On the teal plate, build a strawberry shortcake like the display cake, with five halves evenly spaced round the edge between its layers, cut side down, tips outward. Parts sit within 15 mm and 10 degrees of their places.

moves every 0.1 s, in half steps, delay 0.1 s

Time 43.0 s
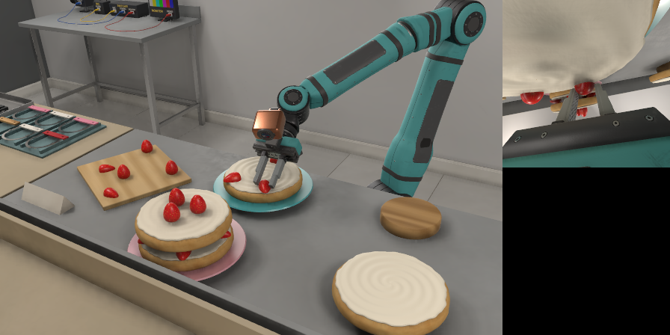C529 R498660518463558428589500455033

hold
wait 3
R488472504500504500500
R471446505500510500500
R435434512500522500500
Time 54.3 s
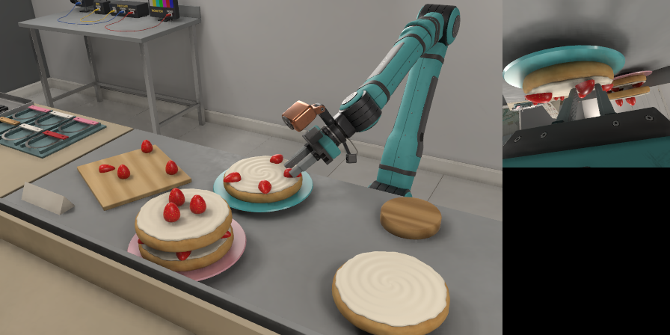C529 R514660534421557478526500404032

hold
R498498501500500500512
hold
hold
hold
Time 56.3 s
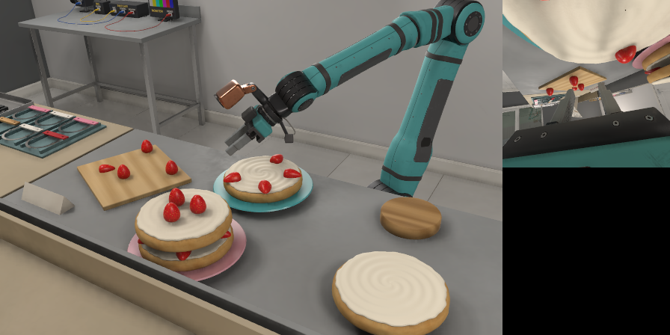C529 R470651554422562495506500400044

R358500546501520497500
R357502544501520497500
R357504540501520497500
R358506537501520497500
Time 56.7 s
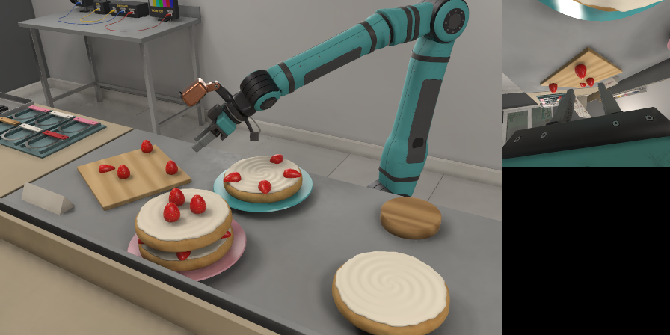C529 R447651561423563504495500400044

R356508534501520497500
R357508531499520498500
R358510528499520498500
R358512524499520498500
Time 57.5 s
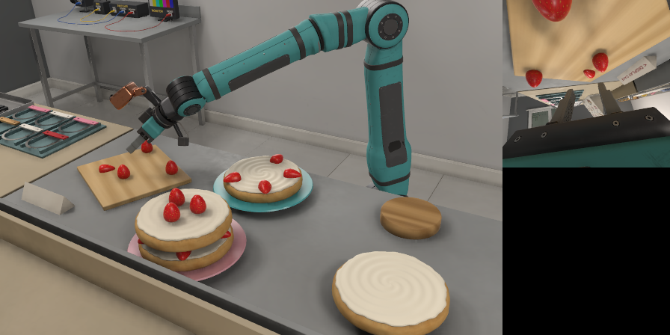C529 R402655569428567519475500403044

R396530511500514500500
R431526510
hold
hold
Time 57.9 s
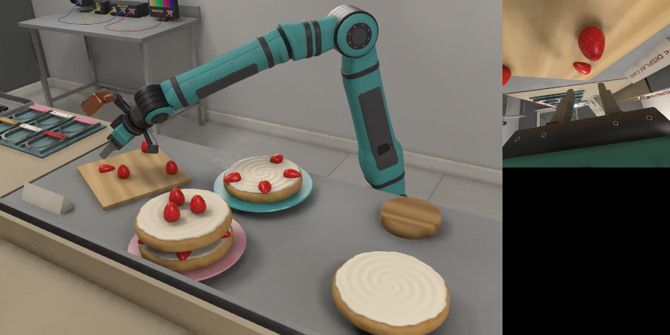C529 R386660570430567524468500405044

R498498501
hold
hold
hold
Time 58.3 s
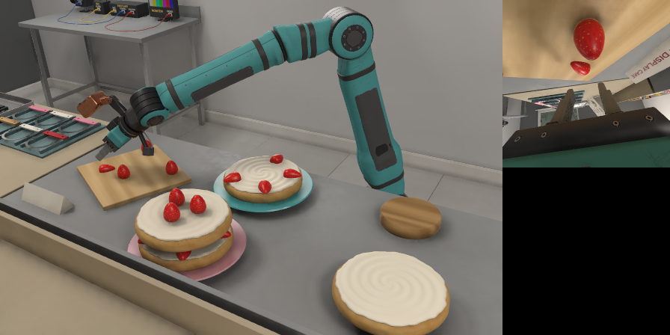C529 R385660571430567524468500405044

hold
hold
hold
R505496502
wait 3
R496512504
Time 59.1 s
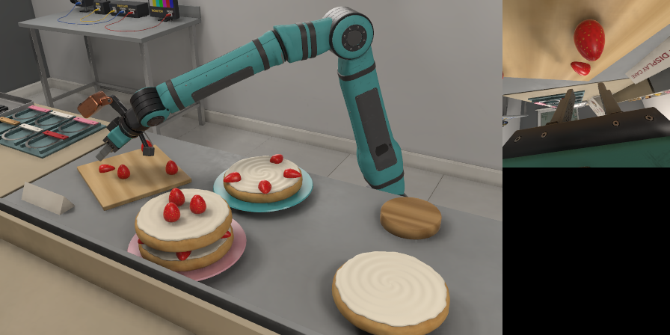C529 R386660571430567524468500405044

R490526507
R484542508
R482546509
R487544506
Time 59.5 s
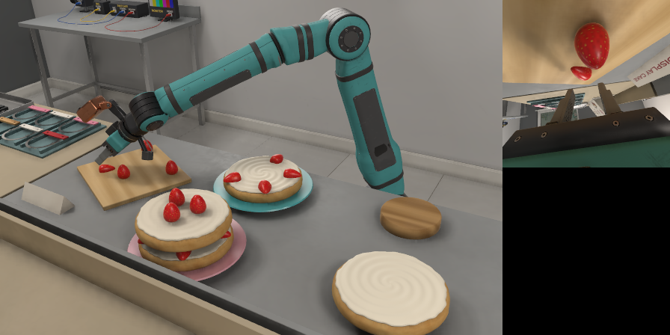C529 R383666571430567524468500405044

R493538504
hold
R501512502
hold
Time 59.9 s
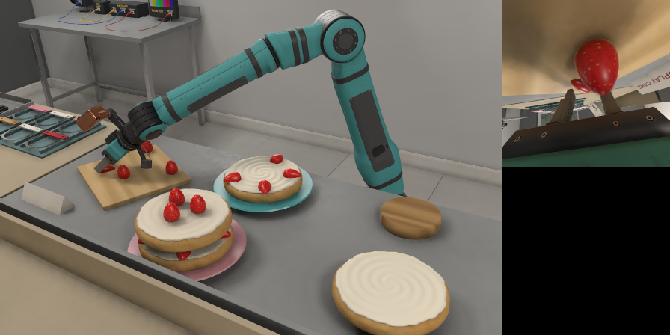C529 R382671572430567524468500405044

hold
R503498501
hold
R503498501500498500497
R503496501500498500496
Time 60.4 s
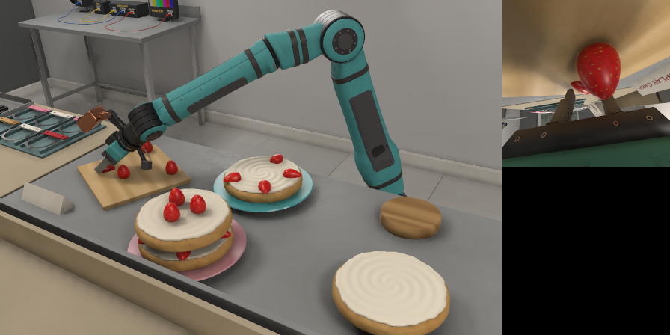C529 R382671572430567524468500405043

hold
R503496501498500501497
hold
R503498501500500500497
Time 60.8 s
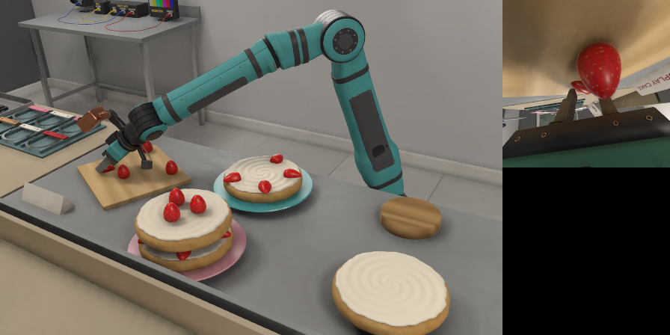C529 R382671572430567523468500405037

R501496502500500500500
R501496502500500500497
hold
hold
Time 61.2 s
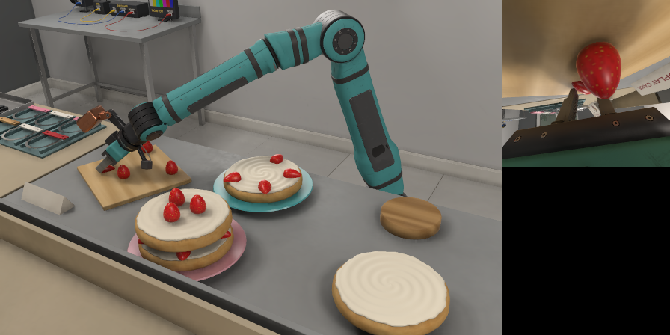C529 R382671572430567523468500405032

R503494501
R503480501500500500497
R503464501500500500496
R503452501500500500508
R503452501
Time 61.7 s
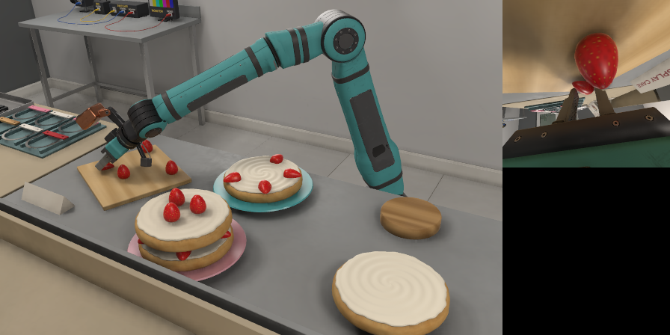C529 R382667572430567523468500405031

R503462501
hold
hold
hold
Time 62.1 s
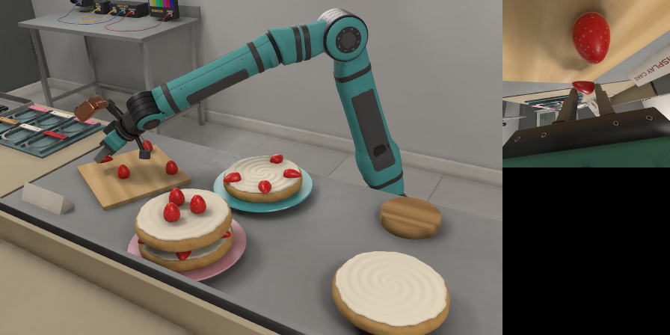C529 R382663572430567523468500405031

hold
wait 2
R517486498500492500500
R533478495500482500500
R555470489500468500500
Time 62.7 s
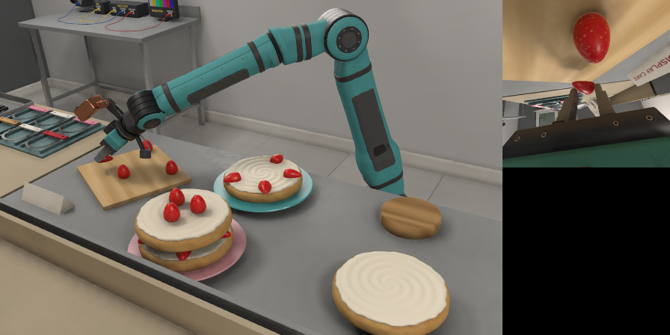C529 R384662571429567521471500404031

R570470483498458501500
R581472482498452501500
R584474481498450501500
R586476480498448501500
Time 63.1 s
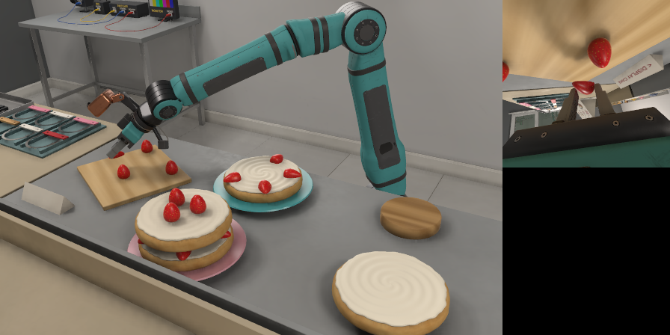C529 R395658569426567504495500400031

R588478479500448500500
R589478481500448500500
R589480482500448500500
R590482480500446500500
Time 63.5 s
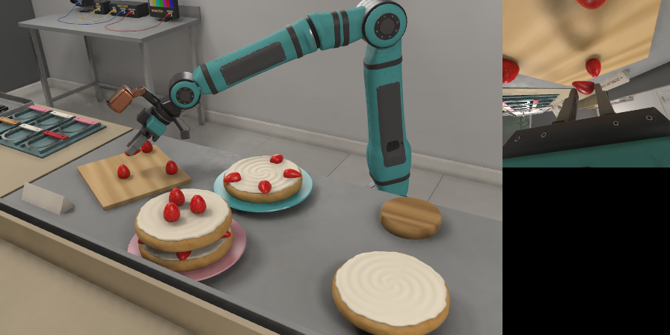C529 R408655565428567484522500402031

R590482480498446501500
R592482479498446501500
R592484479498446501500
R593484481500446500500
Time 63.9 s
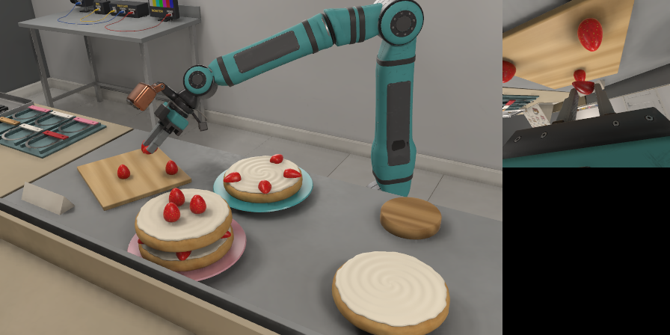C529 R422653562435567464548500413031

R595486480500446500500
R596488481500446500500
R596490481500446500500
R596492481499446498500
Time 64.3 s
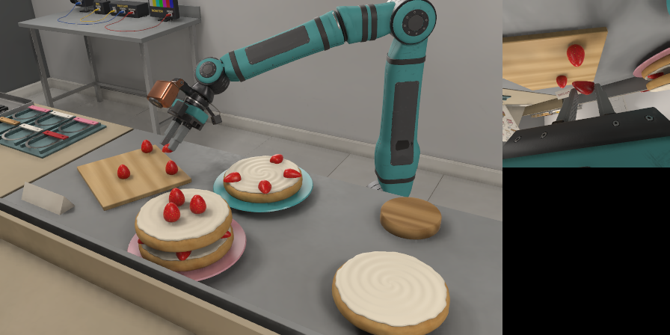C529 R437652559447567448571501430031

R597494483499446498500
R597494483499446498500
R598496485499446498500
R598498487499446498500
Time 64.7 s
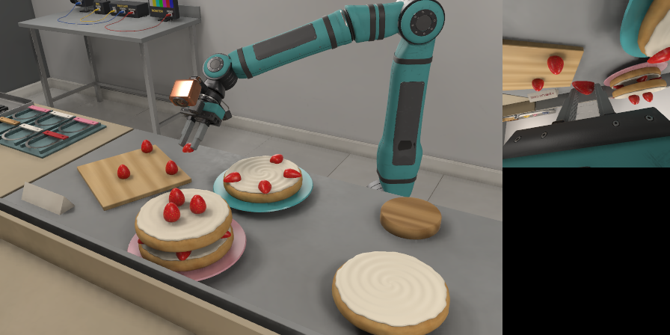C529 R451651556464567435588501452031

R598500487499446498500
R599500489501446497500
R599500489501446497500
R599502489501446497500
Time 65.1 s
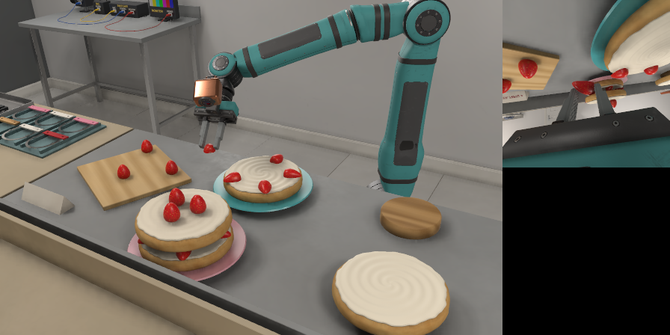C529 R466651554484567427598501479031

R600506490501448497500
R598518491501448497500
R590530493501452497500
R567544496502464499500
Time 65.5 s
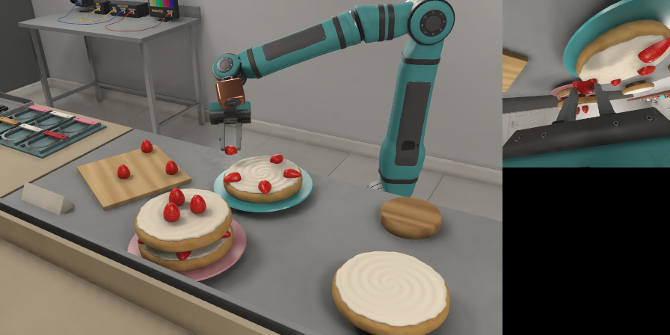C529 R481653552504567426600501506031

R539550498
R521540501
hold
R505508502500498500500
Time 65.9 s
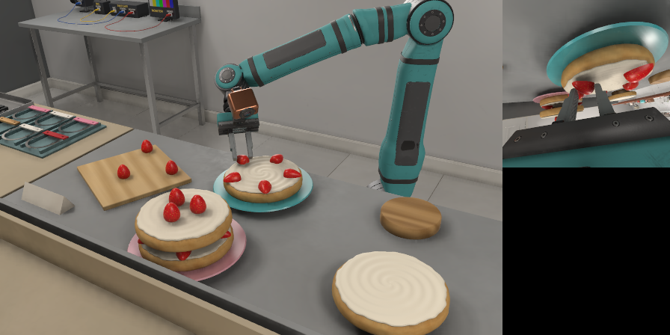C529 R485660551511567427599500515031

hold
hold
hold
R501498502500500500513
hold
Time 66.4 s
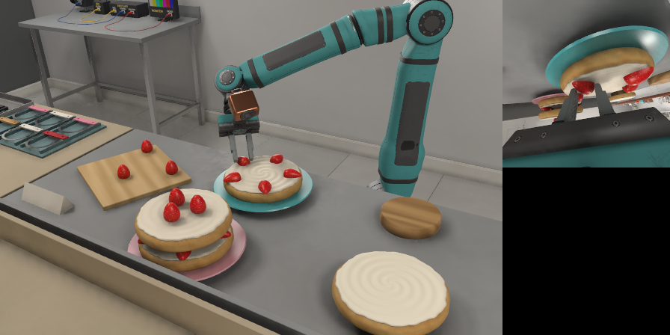C529 R486660551511567427599500516031

hold
R503498501
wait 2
R508468494498502496540
R517440480498506492540
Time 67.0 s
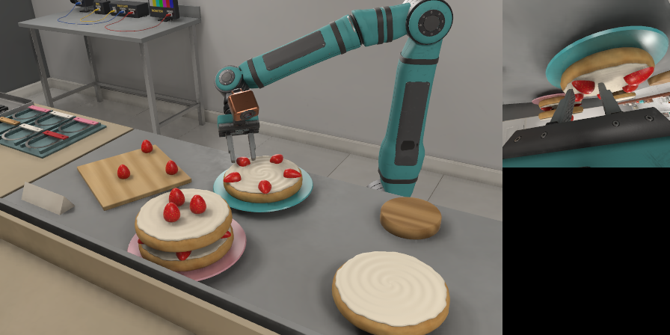C529 R485660551511567427599500515045

R534424456496516482540
R554424433493524472535
R566432416489530465500
R573440408488530462500
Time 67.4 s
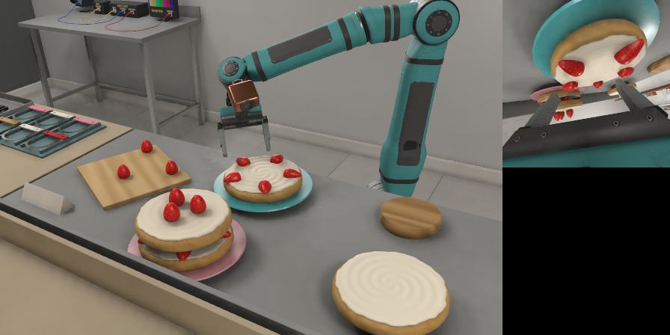C529 R490650544512564424599490507110

R574446405488530459500
R575452405488530459500
R575460403488530457500
R575466403488530457500
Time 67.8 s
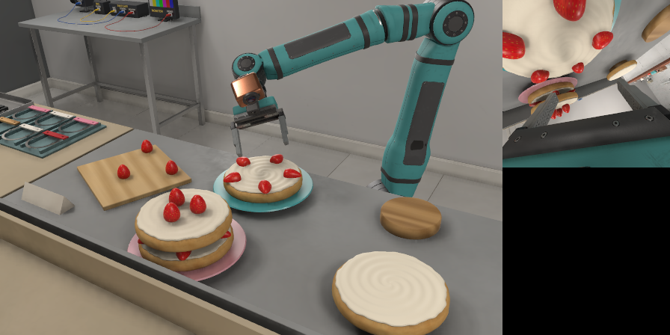C529 R501642529512558419595469492110

R575472403488528457500
R575478405489528456500
R575484405489526454500
R574488405489526454500
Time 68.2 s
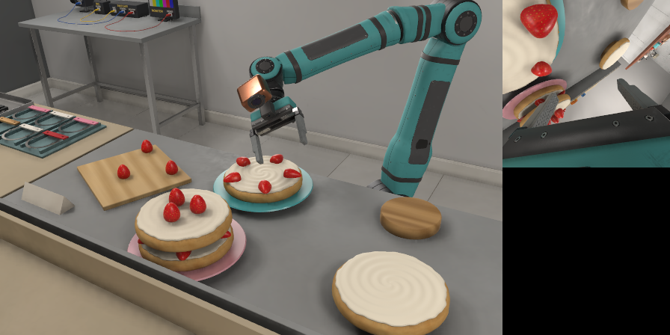C529 R513638514511550414583447480110

R574496405488524453500
R573502404488524453500
R573508404488524453500
R575514405488522453500
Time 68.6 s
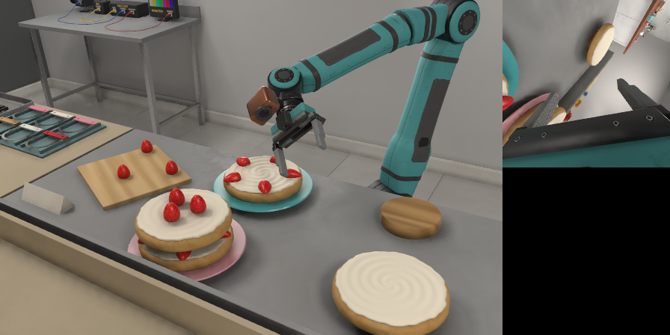C529 R524638498511542410564427474110

R574520405488520453500
R574528405489520452500
R574536405489518450500
R574542405489518450500
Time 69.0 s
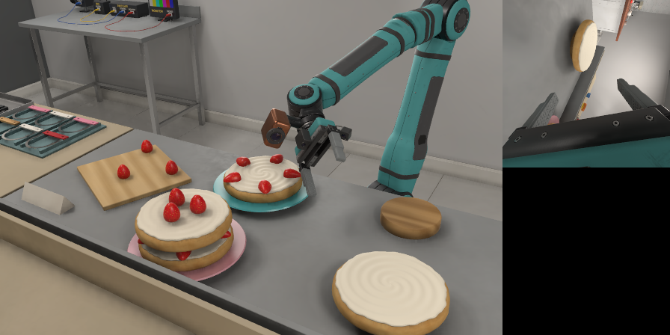C529 R535641483511533406540412473110

R574548405489516450500
R572554406489514452500
R562562413491512460500
R547564428494508470500
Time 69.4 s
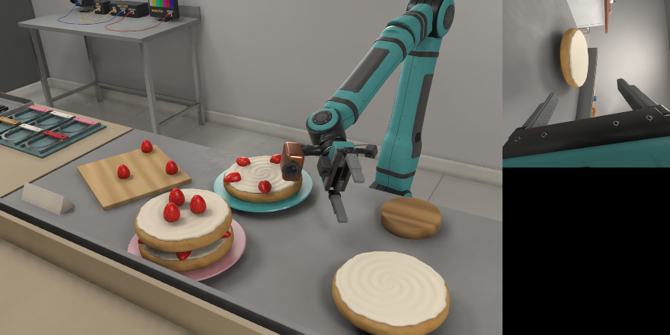C529 R546648468510524404513404477110

R530550452496506482500
hold
hold
hold
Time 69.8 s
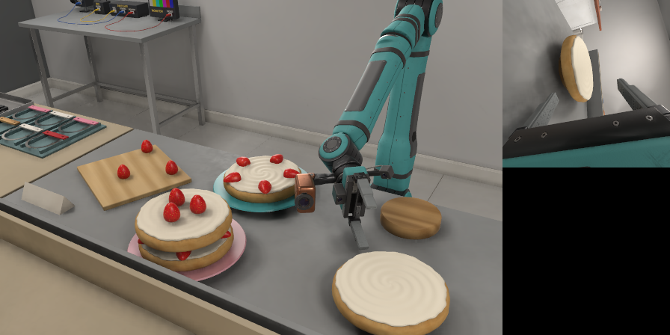C529 R551655460509521403503402479110

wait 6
R499498503
hold
hold
hold
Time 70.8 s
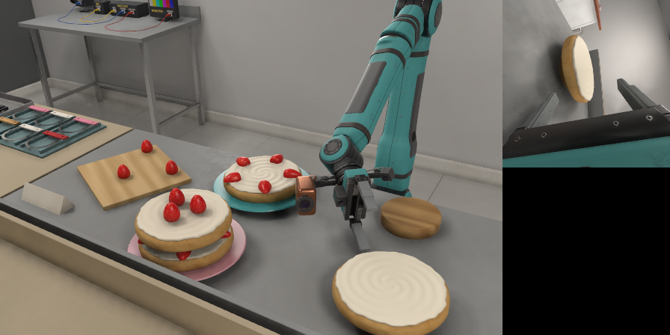C529 R550656460509521403502402479110

R504506480
R505512462499498498500
R508516445
R509512442
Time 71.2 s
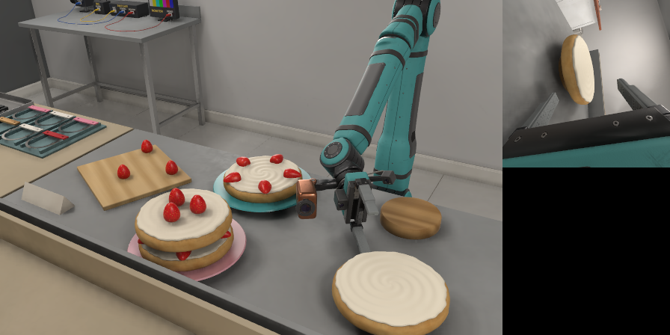C529 R551657455510521403502402479110

R509508442
R508504445
R507502447
R506502453
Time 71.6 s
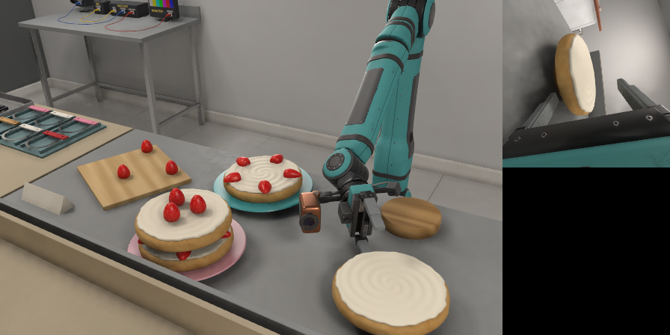C529 R552659446510521403502402479110

R505500466
hold
hold
hold
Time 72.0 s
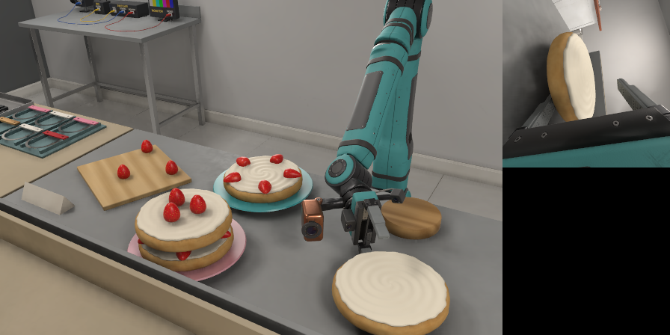C529 R553659442510521403502402479110

hold
R501498502500500500460
R501498502500500500460
R501498502500500500460
R501496502500500500460
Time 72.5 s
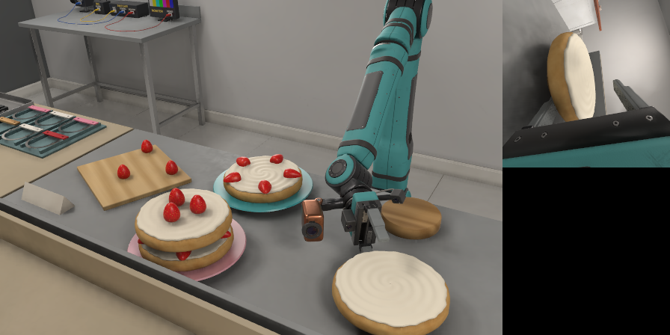C529 R553659442510521403502402479075

R501496502500500500468
hold
hold
hold
R501498502500500500496
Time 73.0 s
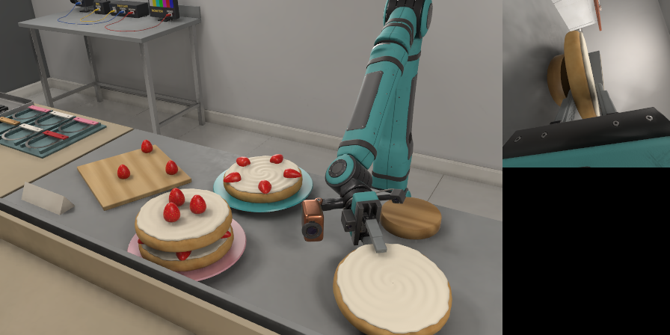C529 R553659442510521403502402479036

hold
R501498502500500500496
hold
R501486502500500500496
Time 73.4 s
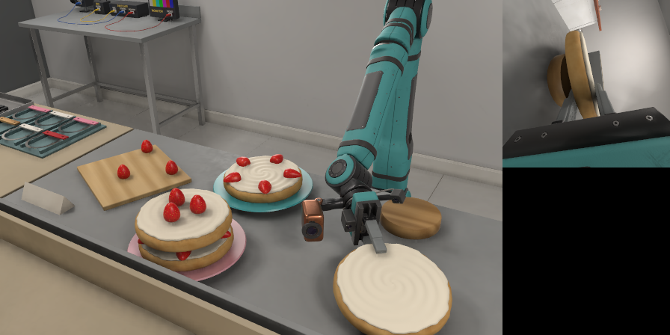C529 R553659442510521403502402479031

R501468502
R501448502500500500496
R501440502
R499444503496500500500
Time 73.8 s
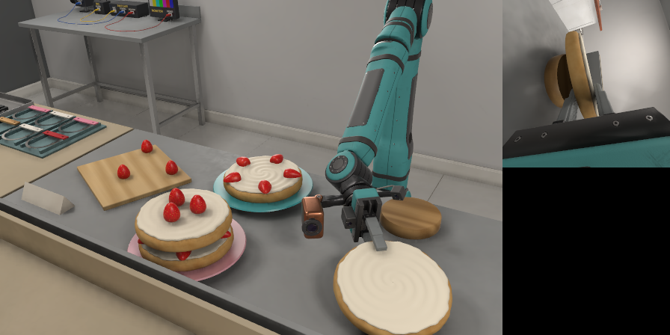C529 R553655442510523403502403478029

R499460503494500501505
hold
hold
R501494502
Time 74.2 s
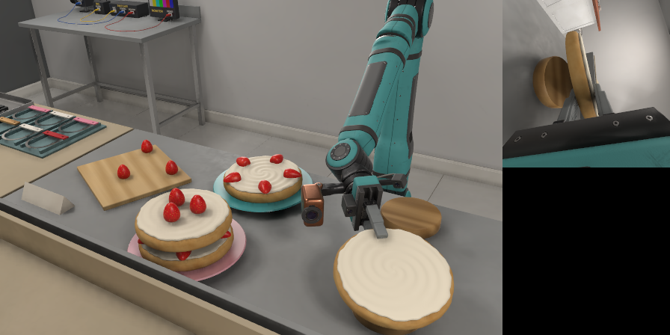C529 R552650442510521403502402479029

hold
hold
R491482522495500498500
R480470546
R463458579493502499500
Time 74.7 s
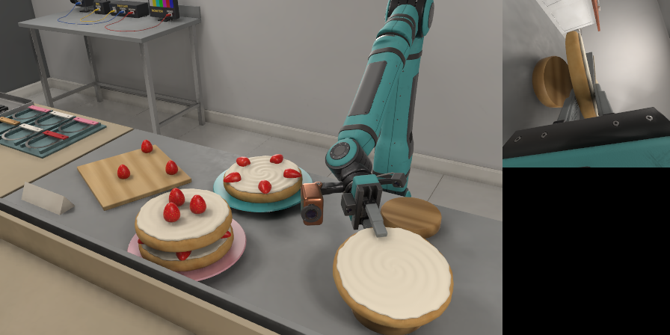C529 R551649444511521403502402479029

R451456603491504500500
R442458618491504500500
R439462624491504500500
R438466627490504498500
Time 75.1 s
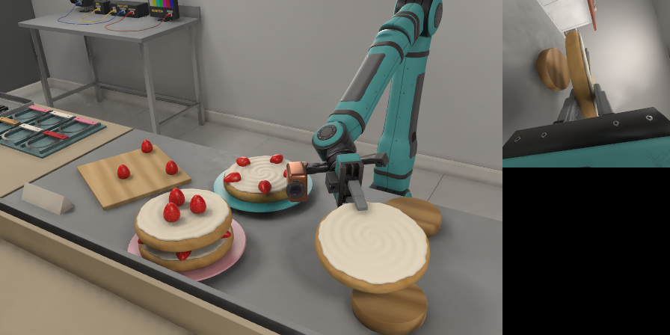C529 R543643461509518402502402482029

R439468629490504498500
R437472630491504500500
R437476630491504500500
R435480630491506500500
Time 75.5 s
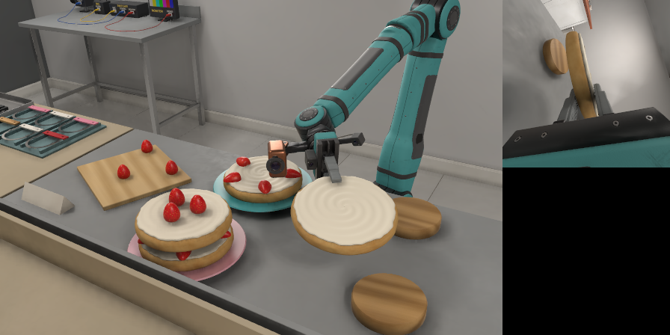C529 R534639481508515401501401485029

R435484630491506500500
R436486632489504501500
R436492632491504500500
R435496630490504498500
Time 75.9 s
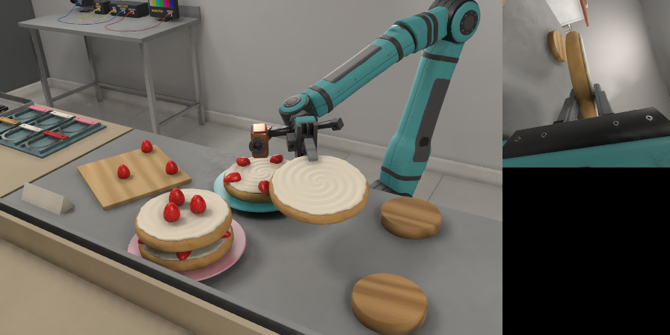C529 R524637501506511401501401489029

R435500630490504498500
R435504630489504501500
R433508631489504501500
R433512631489504501500
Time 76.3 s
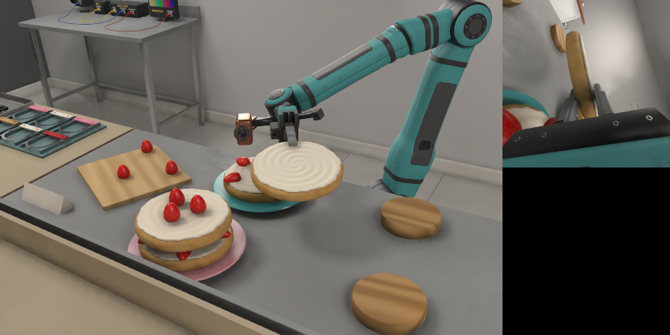C529 R514638521504508400500400492029

R435514630491504500500
R435518630491504500500
R436522628491504500500
R442534618491504500500
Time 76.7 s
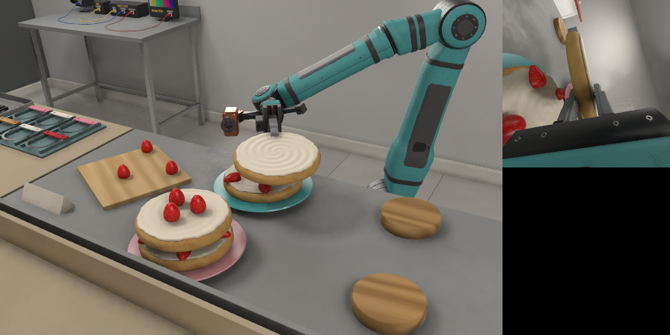C529 R504641542502505400500400495029

R451546603491504500500
R466550571
R479548539
R492534515496500500500
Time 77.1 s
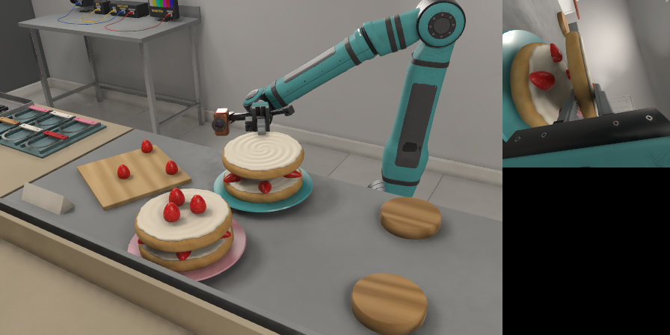C529 R498649555501502400500400498029

hold
hold
hold
hold
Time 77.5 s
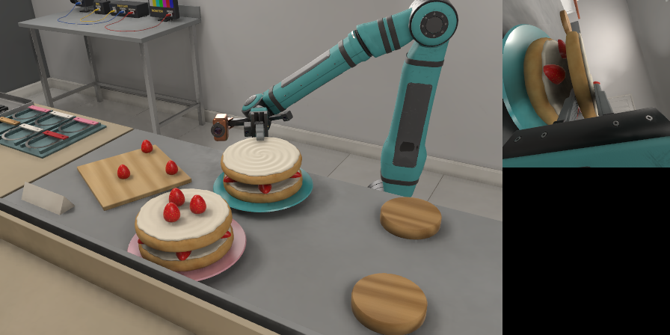C529 R497652555501502400500400498029

hold
R503496501500500500533
hold
hold
hold
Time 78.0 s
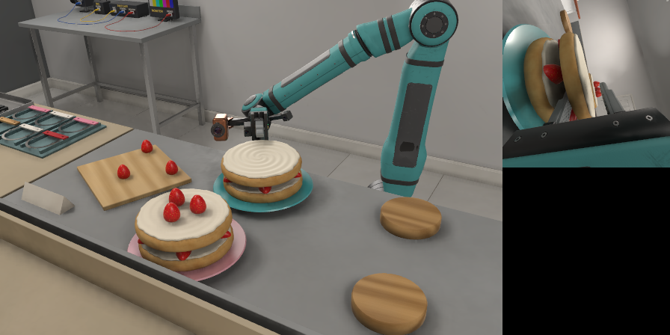C529 R497651555501502400500400498062

R502500513
R501500533
R501498551
R500498563
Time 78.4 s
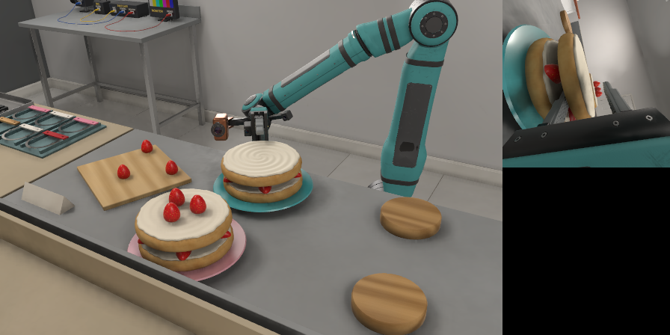C529 R497651557501502400500400498062

R502494566
R502486566
R503484556
R503486537
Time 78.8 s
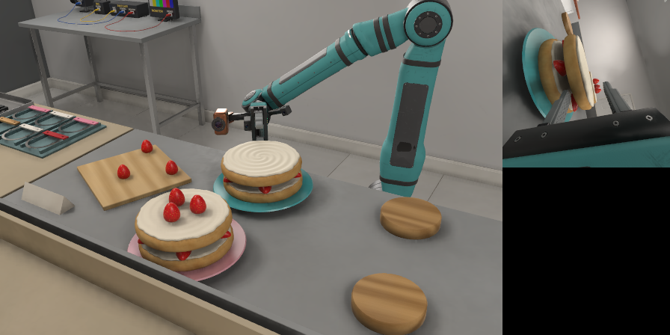C529 R497651567501502400500400498062

hold
hold
hold
hold
